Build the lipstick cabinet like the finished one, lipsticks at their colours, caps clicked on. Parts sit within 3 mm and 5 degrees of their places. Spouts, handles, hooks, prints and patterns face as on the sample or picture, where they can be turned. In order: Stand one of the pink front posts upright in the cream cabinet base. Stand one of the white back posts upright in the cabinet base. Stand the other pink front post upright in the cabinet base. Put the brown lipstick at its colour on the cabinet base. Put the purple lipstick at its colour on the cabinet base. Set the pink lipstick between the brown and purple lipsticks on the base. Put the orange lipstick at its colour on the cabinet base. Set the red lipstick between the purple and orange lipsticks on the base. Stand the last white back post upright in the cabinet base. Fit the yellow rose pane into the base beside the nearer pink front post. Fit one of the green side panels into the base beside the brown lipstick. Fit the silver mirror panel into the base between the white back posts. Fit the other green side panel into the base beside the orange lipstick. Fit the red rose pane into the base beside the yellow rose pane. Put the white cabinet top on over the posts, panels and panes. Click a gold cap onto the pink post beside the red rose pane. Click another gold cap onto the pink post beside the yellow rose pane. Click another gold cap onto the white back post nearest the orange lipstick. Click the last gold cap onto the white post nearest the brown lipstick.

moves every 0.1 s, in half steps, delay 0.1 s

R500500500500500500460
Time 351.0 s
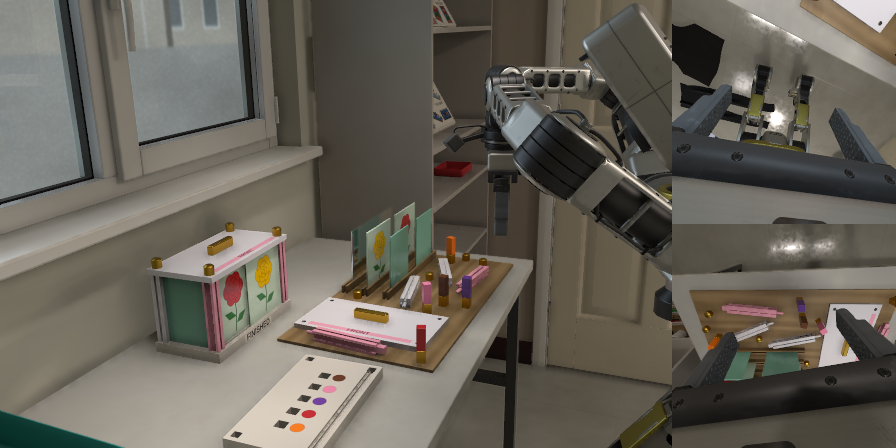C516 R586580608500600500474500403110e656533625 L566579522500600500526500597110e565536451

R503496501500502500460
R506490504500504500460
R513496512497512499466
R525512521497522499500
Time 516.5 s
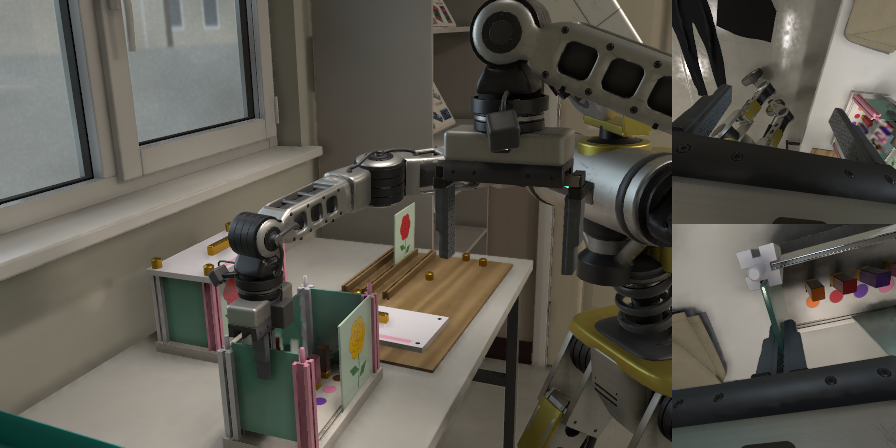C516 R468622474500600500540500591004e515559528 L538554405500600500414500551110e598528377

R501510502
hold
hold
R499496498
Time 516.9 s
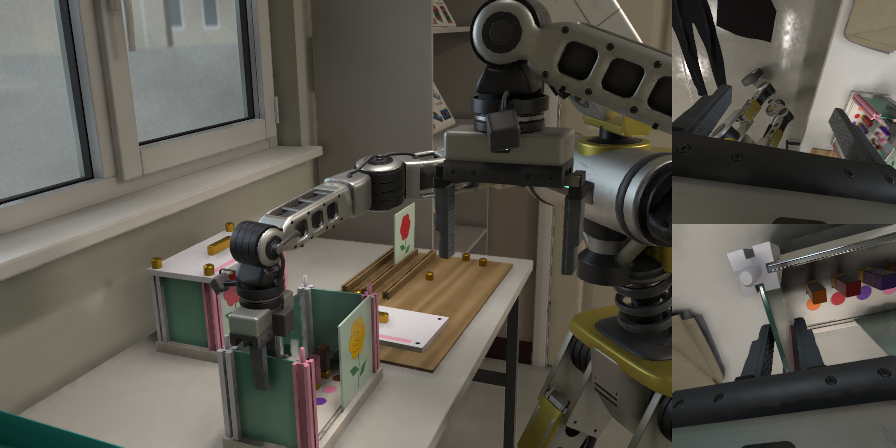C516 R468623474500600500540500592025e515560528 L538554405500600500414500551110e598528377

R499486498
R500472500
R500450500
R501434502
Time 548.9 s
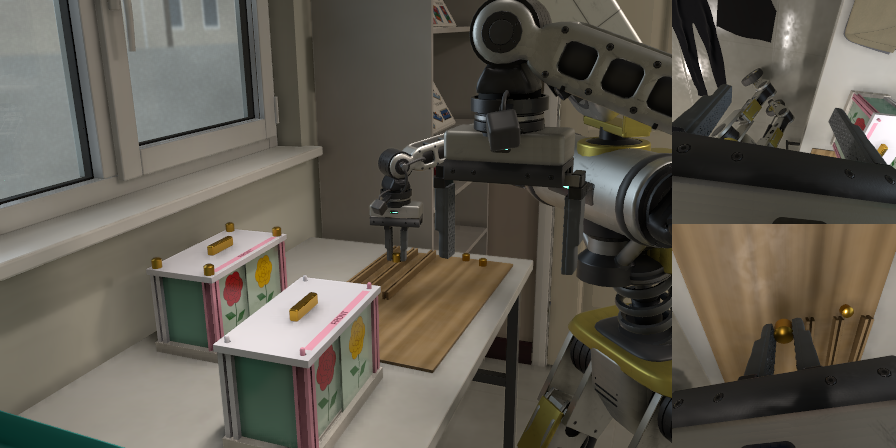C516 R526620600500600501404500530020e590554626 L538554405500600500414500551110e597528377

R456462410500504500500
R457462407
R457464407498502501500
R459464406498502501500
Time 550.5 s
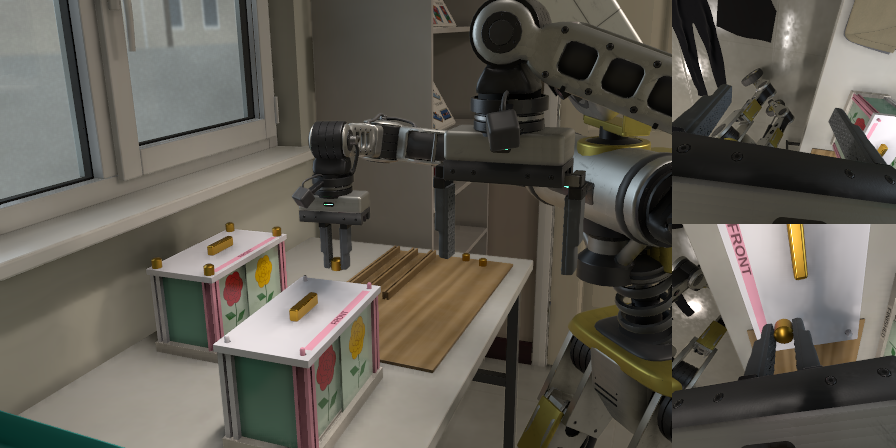C516 R494593514501600501407500537020e516549578 L538554405500600500414501551110e598528377

R475482396
R475484396500502500500
R475486396500502500500
R475492396
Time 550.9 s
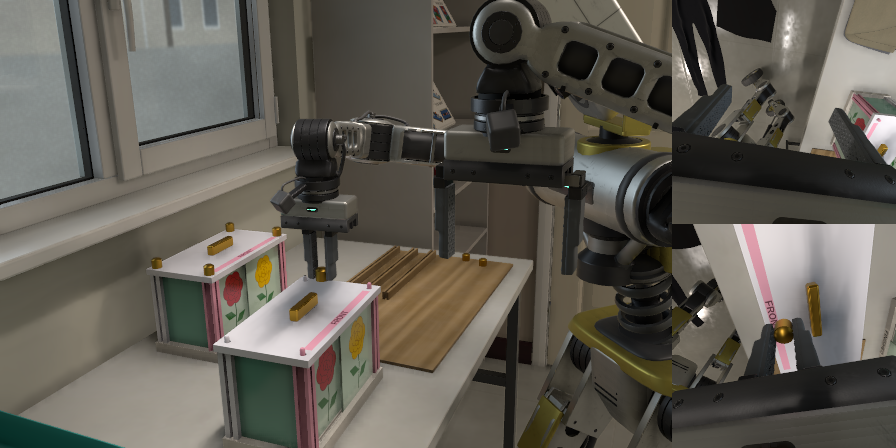C516 R488590491501600501408500539020e511546555 L538554405500600500414501551110e598528377

R476508400499502503500
R478528410
R482552434498502501500
R488566462
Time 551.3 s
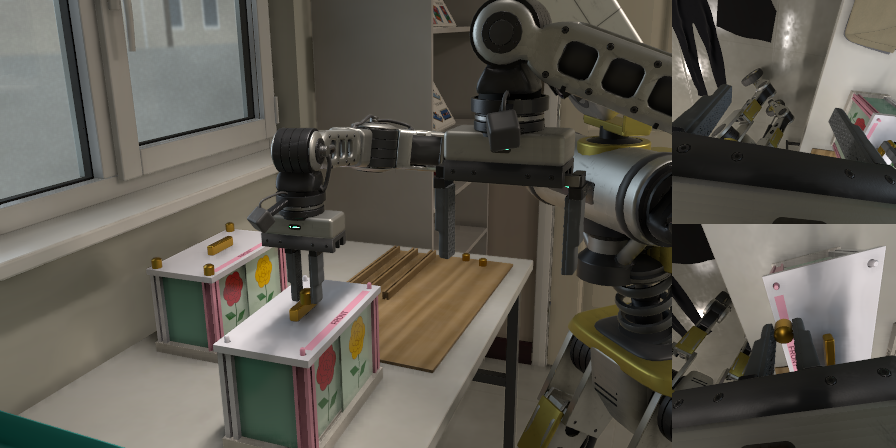C516 R483593471500600501408500540020e513548534 L538554405500600500414501551110e598528377

R492558484
R496538495
R500518500
hold
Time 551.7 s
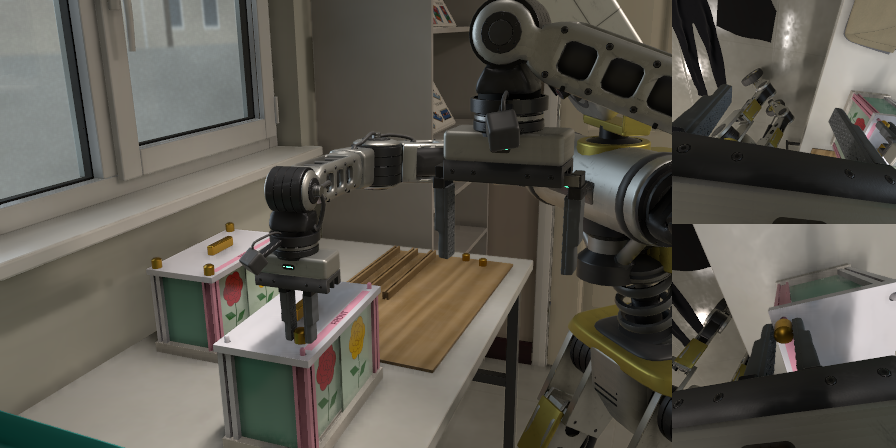C516 R482604467500600500409500541020e514553532 L538554405500600500414500551110e598528377

hold
hold
R499506503
R499510503
R499514503
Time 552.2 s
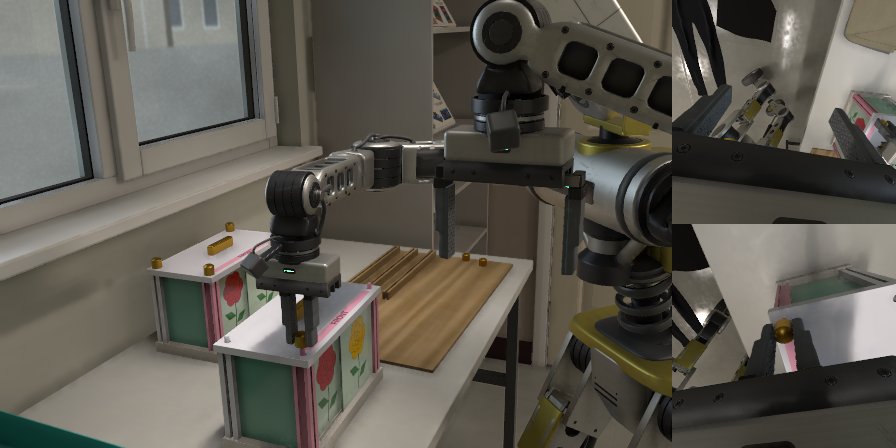C516 R482605468500600500409500541020e513553532 L538554405500600500414500551110e598528377

R500512500
R500508500
hold
hold
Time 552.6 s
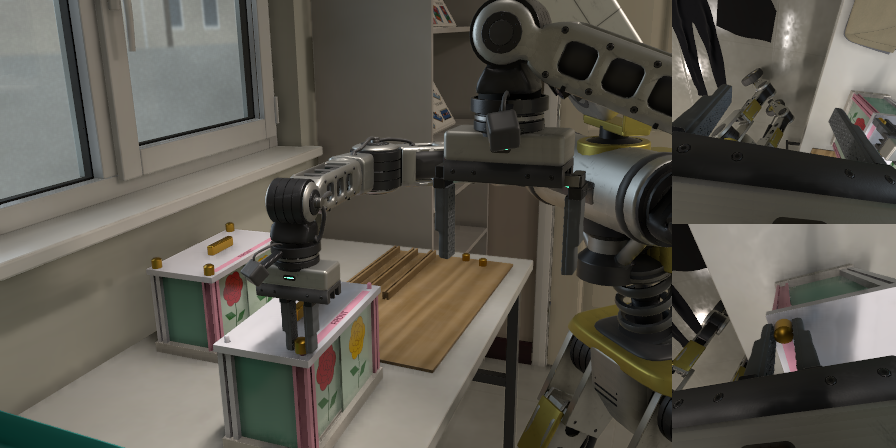C516 R482607468500600500409500541020e513554533 L538554405500600500414500551110e598528377

hold
R500508500
R500516500
R500520500
R500528500
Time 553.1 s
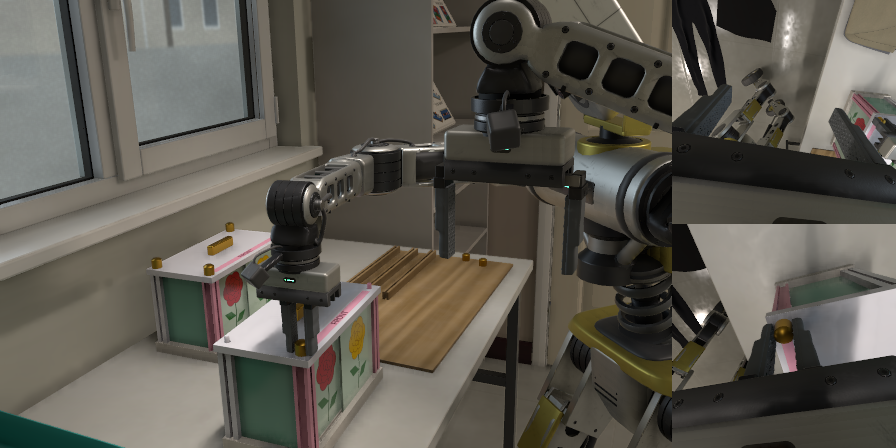C516 R482607468500600500409500541020e513555533 L538554405500600500414500551110e598528377

R500528500502500499500
hold
R501520502
R501514502
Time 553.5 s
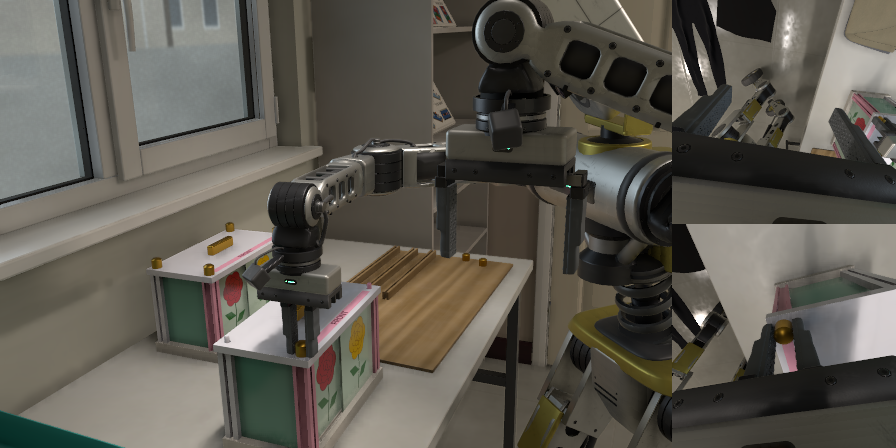C516 R482608467499600500409499541020e513555533 L538554405500600500414500551110e598528377

R498510501
R498504501
hold
hold
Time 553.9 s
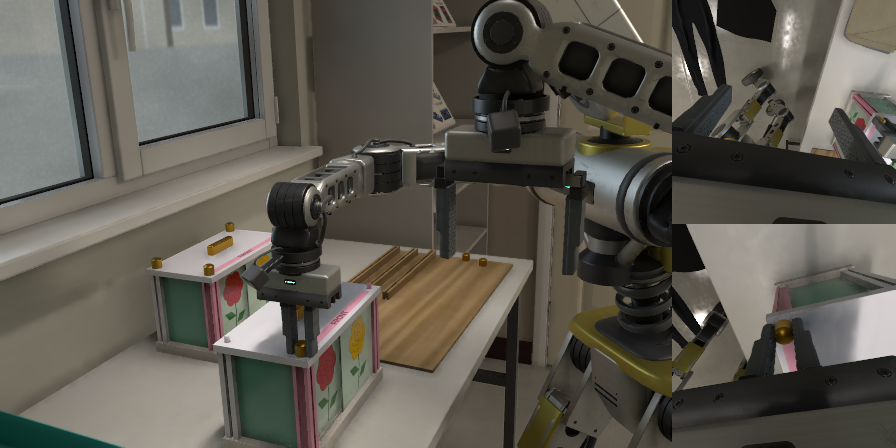C516 R482608467500600500409500541020e513555532 L538554405500600500414500551110e598528377

R501500502
R501498502
R500496500
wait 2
R500496500500500500517
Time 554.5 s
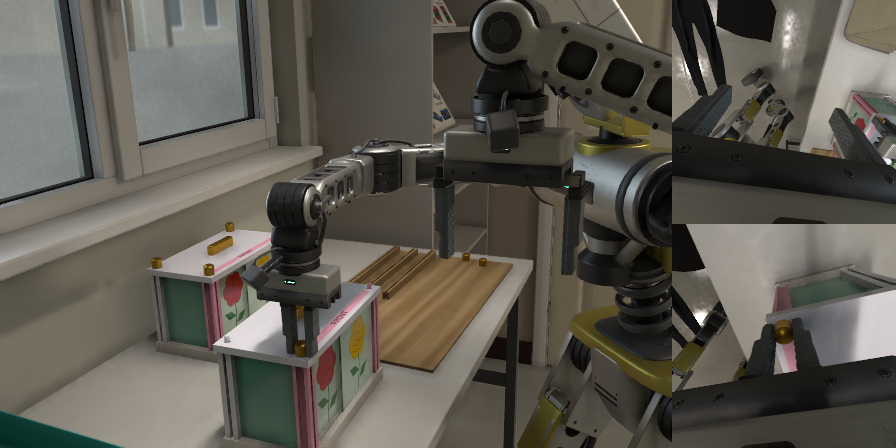C516 R482608467500600500409500541020e513555532 L538554405500600500414500551110e598528377

hold
hold
hold
R500494500
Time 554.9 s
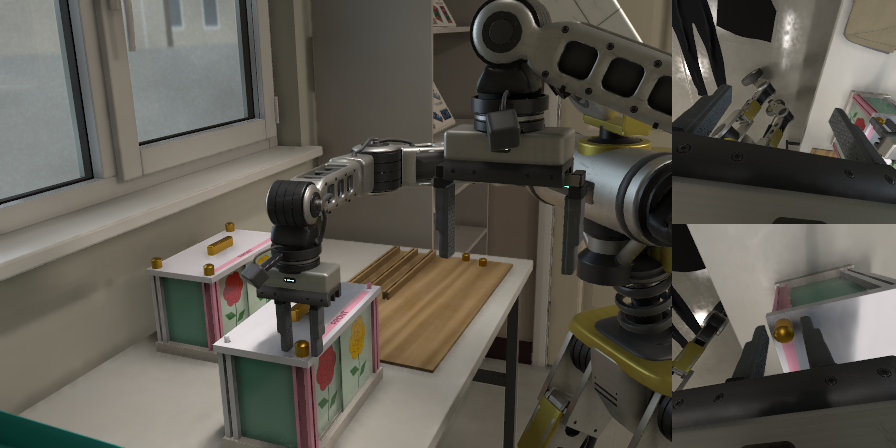C516 R482607467500600500409500541037e513554532 L538554405500600500414500551110e598528377

R501482502
R500464500
R500450500
R505450513
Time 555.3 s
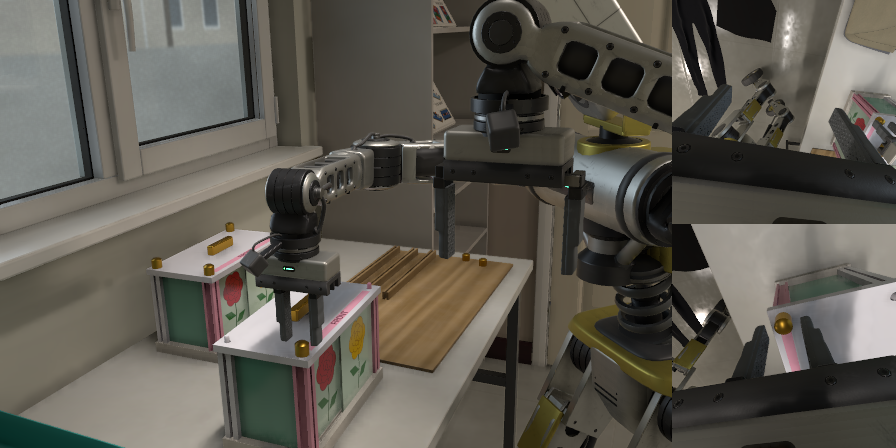C516 R482600468500600500409500541037e514551532 L538554405500600500414500551110e598528377

R510462539
R514476567500498500500
R518488591
R523496604500498500500
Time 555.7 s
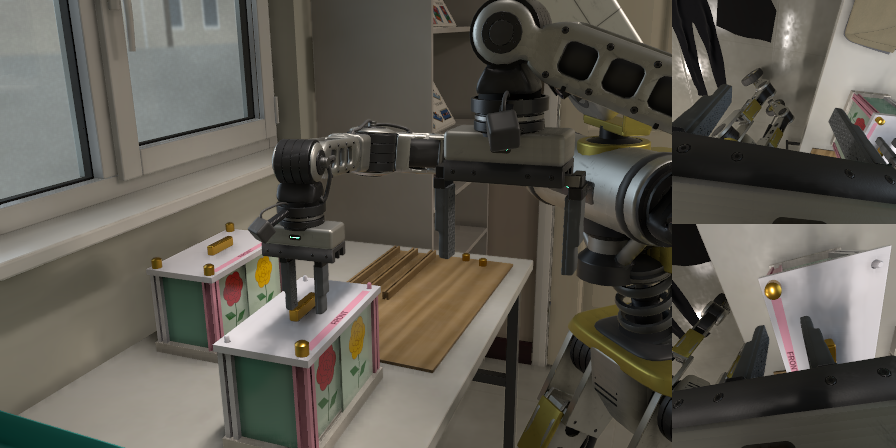C516 R485594481499600500408499540037e511548548 L538554405500600500414500551110e598528377

R525500608
R525504608501498497500
R525504610
R525504610502498499500
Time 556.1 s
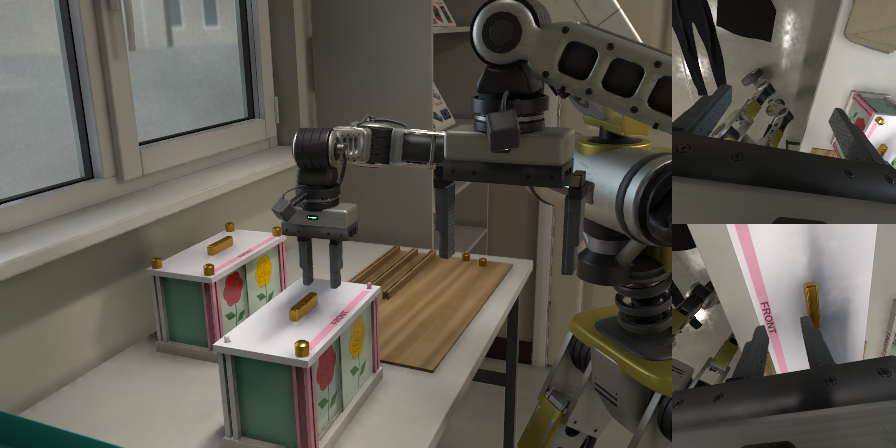C516 R490594505499600500408499539037e514550572 L538554405500600500414500551110e598528377

R525504610
R525506608499496498500
R525504608
R525504608502498499500
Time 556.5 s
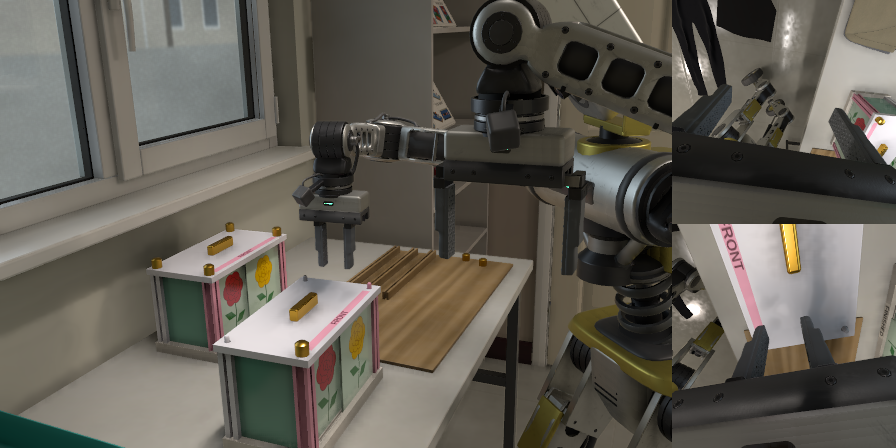C516 R496595528499600499407500537037e524552594 L538554405500600500414500551110e598528377

R527506607502498499500e569502583
R530508606
R532508605502498499500
R534512605502498499500
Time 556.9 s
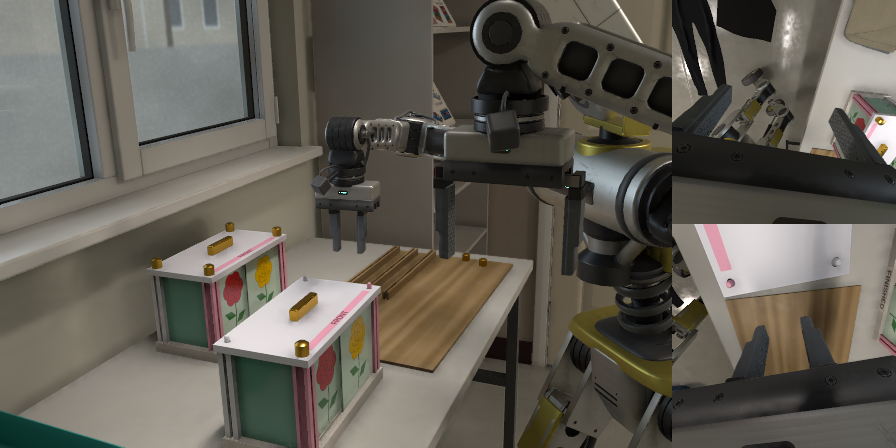C516 R503597552499600500406499535037e541554612 L538554405500600500414500551110e598528377

R534514605
R536514604500498500500
R540516603
R543518601501498497500
